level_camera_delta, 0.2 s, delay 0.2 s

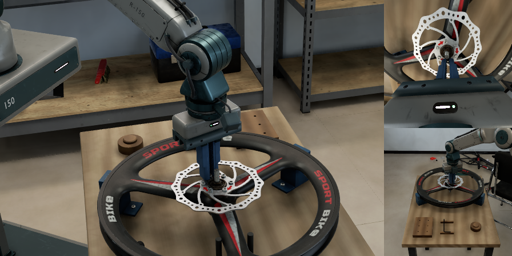R 1 636 945, 0 100 1, -86 1 -51, 7. Camera 745, -2 50 86, 100 5 0

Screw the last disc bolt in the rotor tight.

R500500500500537500497
